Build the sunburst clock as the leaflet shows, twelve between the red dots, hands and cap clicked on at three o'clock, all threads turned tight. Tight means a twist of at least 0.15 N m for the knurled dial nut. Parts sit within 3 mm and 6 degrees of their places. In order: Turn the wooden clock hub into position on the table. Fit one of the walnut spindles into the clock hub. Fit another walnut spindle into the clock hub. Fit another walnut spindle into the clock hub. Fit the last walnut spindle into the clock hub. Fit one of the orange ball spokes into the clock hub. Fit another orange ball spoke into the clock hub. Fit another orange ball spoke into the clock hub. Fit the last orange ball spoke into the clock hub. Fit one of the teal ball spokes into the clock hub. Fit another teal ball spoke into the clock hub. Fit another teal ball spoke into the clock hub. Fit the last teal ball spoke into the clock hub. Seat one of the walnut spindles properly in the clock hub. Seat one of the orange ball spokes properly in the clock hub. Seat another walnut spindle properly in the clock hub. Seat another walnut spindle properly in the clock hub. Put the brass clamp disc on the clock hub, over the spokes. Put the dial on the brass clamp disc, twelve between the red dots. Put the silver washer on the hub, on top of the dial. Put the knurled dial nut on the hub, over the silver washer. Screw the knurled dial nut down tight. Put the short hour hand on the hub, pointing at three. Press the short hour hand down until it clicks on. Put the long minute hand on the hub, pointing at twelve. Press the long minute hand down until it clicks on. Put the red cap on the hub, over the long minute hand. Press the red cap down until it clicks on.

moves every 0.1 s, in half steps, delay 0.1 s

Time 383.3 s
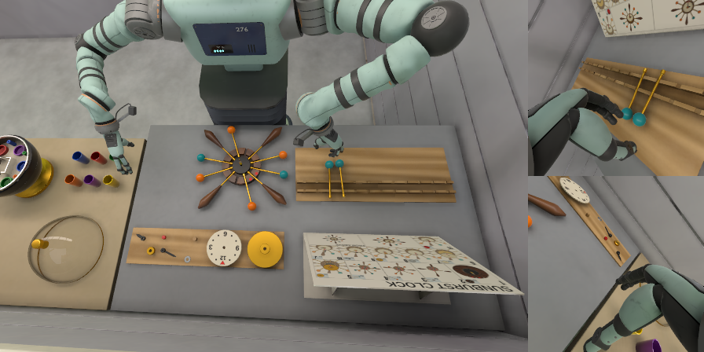C569 R377697343500600500507500400080t513490603i518589604m503590605e344665433 L542695344487598517411481542037t513485604i520436606m505436605e580599362

L574538494502532496500e559540551
L552542497500522496500e539540530
L530534500500512496500e519530511
L512524501500504498500e504518496
L504512502
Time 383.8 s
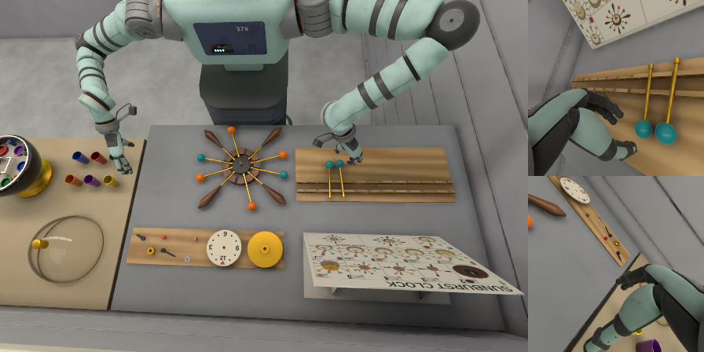C569 R377697343500600500507500400080t513490603i518589604m503590605e344665432 L555704343493598520420482557037t513485604i520436606m505436605e590607369

hold
hold
hold
L496514498498502500500
L492530496
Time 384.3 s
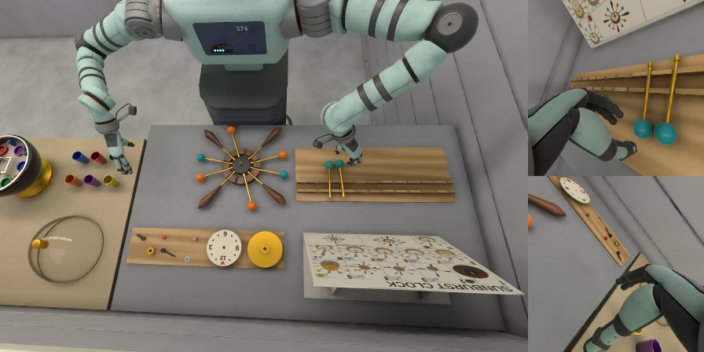C569 R377697343500600500507500400080t513490603i518589604m503590605e344665432 L554706343493598519420483558037t513485604i520436606m505436605e589609368

L492534496
L496530498
L500528502
L500524502
L500512502
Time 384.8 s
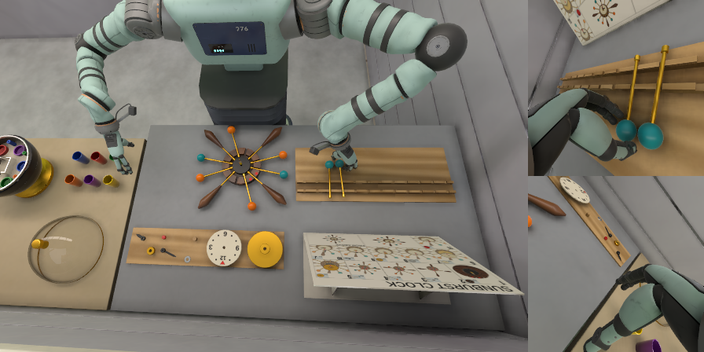C569 R377697343500600500507500400080t513490603i518589604m503590605e344664432 L553715342493598519420483558037t513485604i520436606m505436605e586614362

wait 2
Lt500497500i500504500m500503500
Lt500494500i500506500m500508500
Li500506500m500505500
L500498502t500495500i500506500m500505500
Lt500496500i500505500m500504500
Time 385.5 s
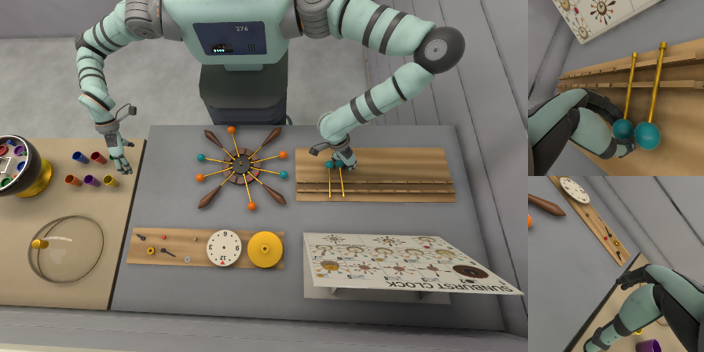C569 R377697343500600500507500400080t513490603i518589604m503590605e344665432 L553716342493598519420483558026t513480604i520442606m505442605e586615362

Lt499500500i499502500m501500500
Lt500493498i499505498m500503499
Lt501485496i498509497m500506497
Lt502480494i499511497m499509497
hold
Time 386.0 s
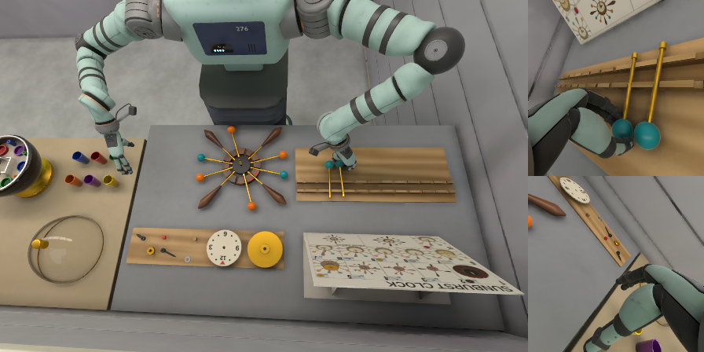C569 R377697343500600500507500400080t513490603i518589604m503590605e344665432 L553716342493598519420483558022t512478604i520443605m505444605e586615362

Lt502481494i499512497
Lm500508497
hold
L502496502t503481494
L502486502
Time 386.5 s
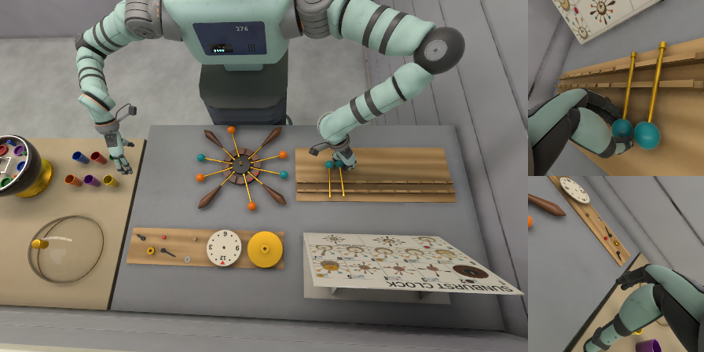C569 R377697343500600500507500400080t513490603i518589604m503590605e344665432 L553716342493598519420483558021t512478604i521444606m505445605e586615362

L500474502
L498460502
L494452498500494500500
L469452488500472500500
L441458479500448498500
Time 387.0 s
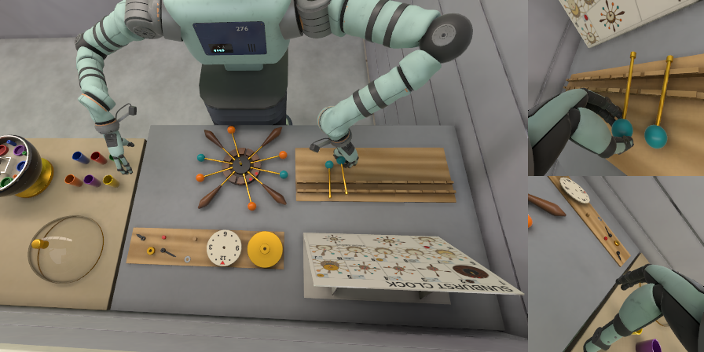C569 R377697343500600500507500400080t513490603i518589604m503590605e344664432 L550706341491598518415483551021t513478604i521444606m505445605e586609363

L421468470500432498500
L410478467500424498500
L403486469500420498500
L405490469500418498500
L407492469502420500500
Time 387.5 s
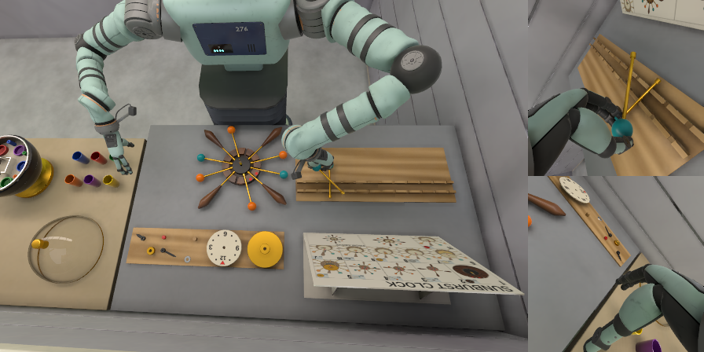C569 R377697343500600500507500400080t513490603i518589604m503590605e344664432 L526700331484598509403486481021t513478604i521444606m505445605e567615346

L407496469502420500500
L405498469500420500500
L406498467500420500500
L408498467500420500500
L410498467500418502500
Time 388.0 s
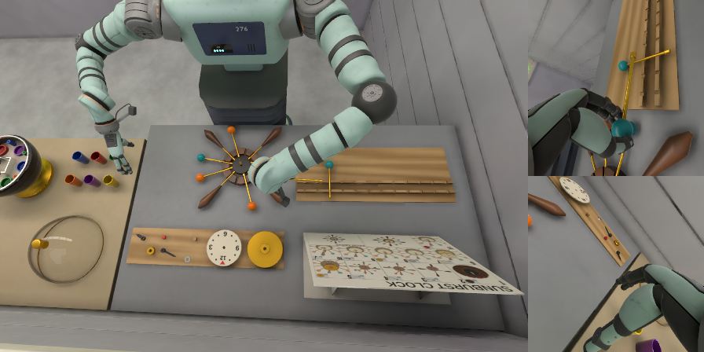C569 R377697343500600500507500400080t513490603i518589604m503590605e344664433 L499700321483599497443488419021t513478604i521444606m505445605e549627337

L410502465498418502500
L410504465498420502500
L408508465500420502500
L408510465500420502500
L414516468498424502500
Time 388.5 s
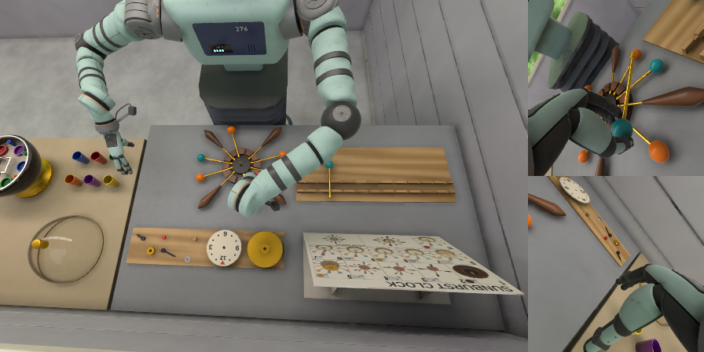C569 R377697343500600500507500400080t513490603i518589604m503590605e344664433 L472702312489599488516490402021t513478604i521444606m505445605e534640336

L423522470498430502500
L439528475496444502500
L457534482496458502500
L475530489496474502500
L492524494496490500500
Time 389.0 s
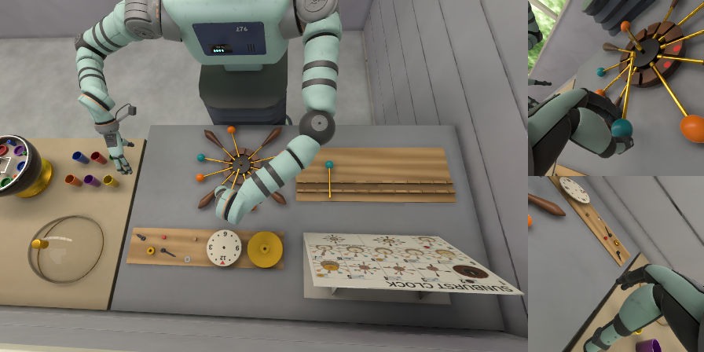C569 R377697343500600500507500400080t513490603i518589604m503590605e344664433 L457710306495599485560491420021t513478604i521444606m505445605e524649338

L500512498496498500500
L502504500
hold
Lt504481494i497512496
L504498502
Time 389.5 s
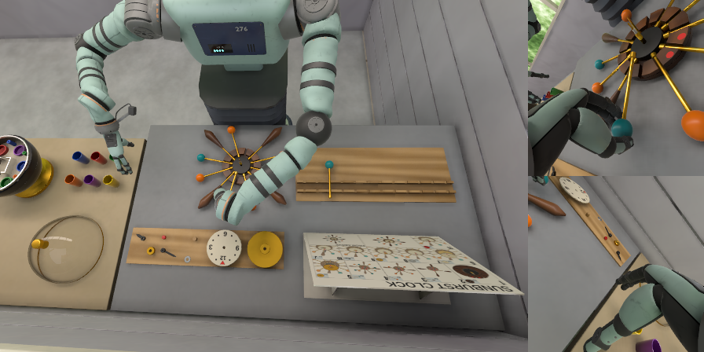C569 R377697343500600500507500400080t513490603i518589604m503590605e344664433 L456712305496599484560489421021t513478604i521444606m505445605e523650339

L508508502496500502500
L510518503494498502500
L508522500
L504520500t501485496i499509498m500505499
L502510502t500495499i500503499m500502499
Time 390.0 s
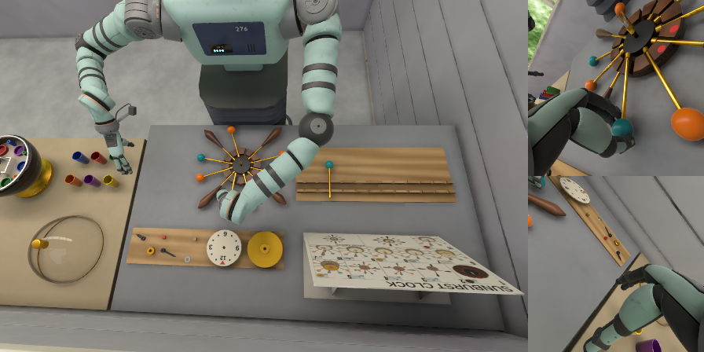C569 R377697343500600500507500400080t513490603i518589604m503590605e344664433 L458717305495598481561488422021t515478604i520444605m505445605e525653340

Lt500501500i500499500m500499500
Lt500501500i500499500m500499500
Lt500502500i500498500m500498500
Lt500502500i500498500m500498500
Lt500505500i499494500m500494500
Lt499505500m500494500
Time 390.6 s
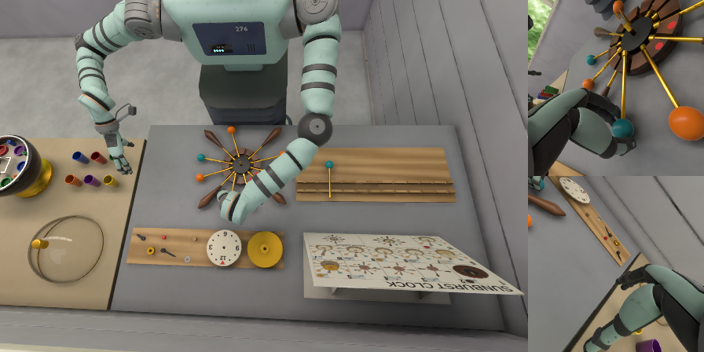C569 R377697343500600500507500400080t513490603i518589604m503590605e344664433 L458717305495598481561488422027t515481604i521441606m505443605e525653340

Lt498503500m500495500
Lm500497500
hold
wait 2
L504496502500506500500
L506494502498510498500t500497500i500504500m500502500
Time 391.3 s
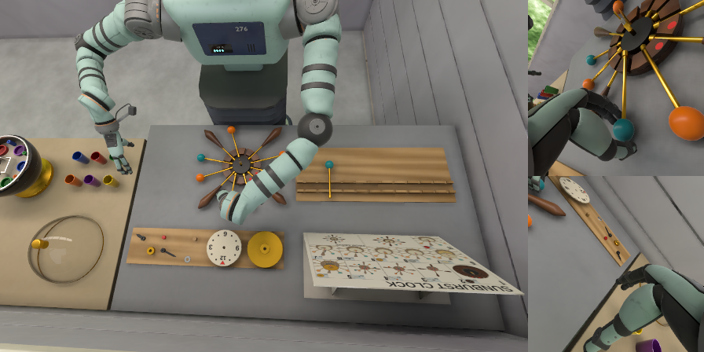C569 R377697343500600500507500400080t513490603i518589604m503590605e344664433 L458717305495598481561488421037t513485604i520436606m505436605e524653340

L504496502498508498500t500494500i500506500m500508501
Lm500510501
L502496502t500495500i500506500m500505500
Lt500496500i500506500m500504500
Lt500493499i500504499m500503498
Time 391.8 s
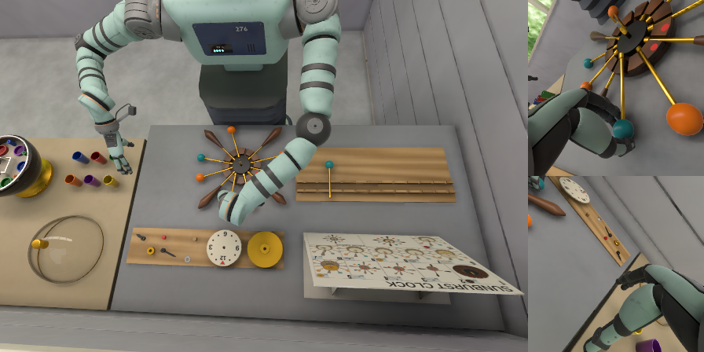C569 R377697343500600500507500400080t513490603i518589604m503590605e344664433 L458717305495598481557487419025t513481605i520442606m505444606e523652339

Lt501486496i499506498m500507497
Lt501485496
Lt501484496i499508498m500508498
Lt501485496
Li499509498
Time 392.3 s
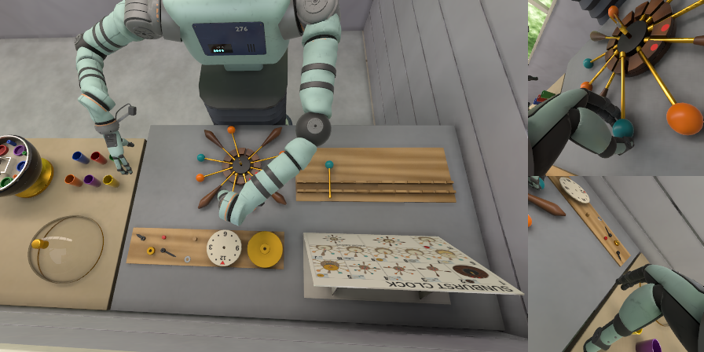C569 R377697343500600500507500400080t513490603i518589604m503590605e344664433 L458717305495598481557487419022t513479604i520443605m506445605e523652339

Lm499508497
hold
L502494502t501483496
L502486502
L502476504t502483495
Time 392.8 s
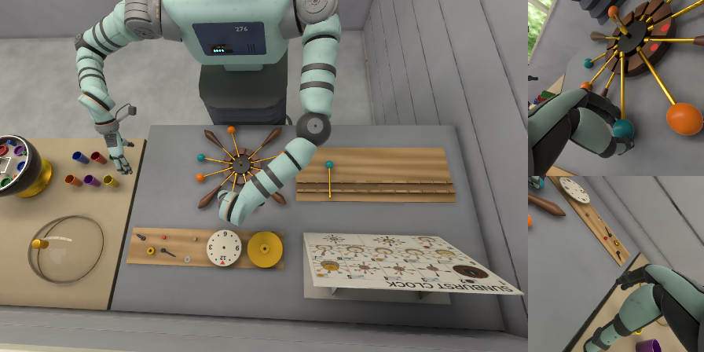C569 R377697343500600500507500400080t513490603i518589604m503590605e344664433 L458717305495598481557487419022t513479605i520443606m505446605e524652339

L502472504496506502500
L500474504492512502500
L500484502490512499500
L500494502490510499500
L500496504494508502500
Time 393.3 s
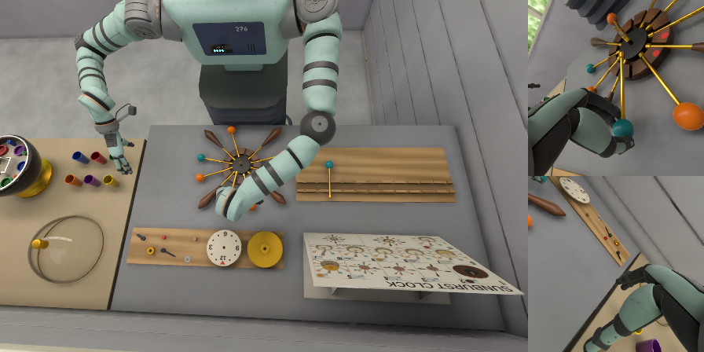C569 R377697343500600500507500400080t513490603i518589604m503590605e344664433 L458712305493597475551482416022t513479604i520443606m505446605e526649338

hold
L502496502500500500500
hold
L502500502
L502510504498498502500
L502520504496498502500
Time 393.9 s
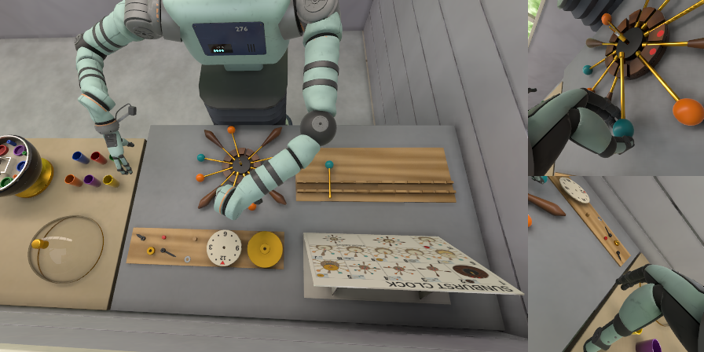C569 R377697343500600500507500400080t513490603i518589604m503590605e344664433 L457712305492596474549480415022t513479604i520443606m505446605e526650338

L504522504
L504518504498500500500t500488497i499507498m500506498
L502508502t500496499i500503499m500502499
Lt500501500i500499500m500499500
L502498502t500501500i500498500
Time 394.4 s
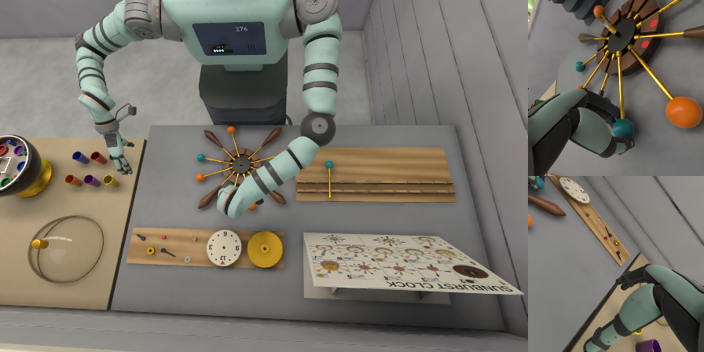C569 R377697343500600500507500400080t513490603i518589604m503590605e344664433 L458717305492596472550479416023t513480605i520443606m505445605e526652339

Lt500501500i500498500m500498500
Lt500502500i500498500m500497500
Lt500505500i500495500m500492500
Lt500506500i500495500
Lt500503500
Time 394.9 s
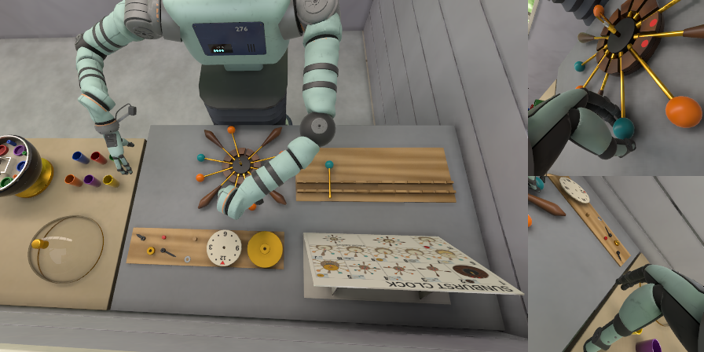C569 R377697343500600500507500400080t513490603i518589604m503590605e344664433 L458717305492596472550479416034t513484605i520437606m505438606e526652339

hold
hold
hold
L502486502
L502472502
L502458502
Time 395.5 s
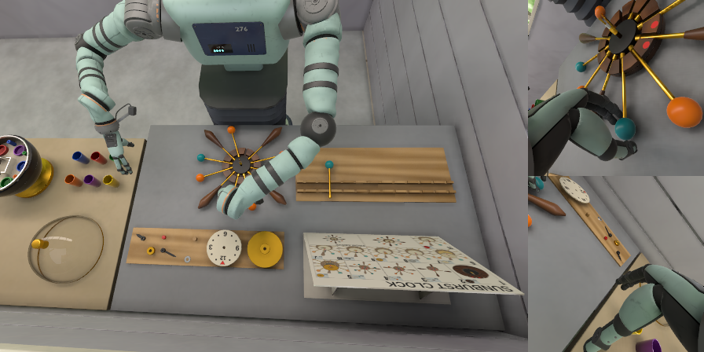C569 R377697343500600500507500400080t513490603i518589604m503590605e344664433 L458715305492596472550479416037t513485605i520436606m505436606e527651339

L508448504500504500500t499500500
L535448516502520500500
L567456527506540498500
L594468537508556496500
L608480542510564495500
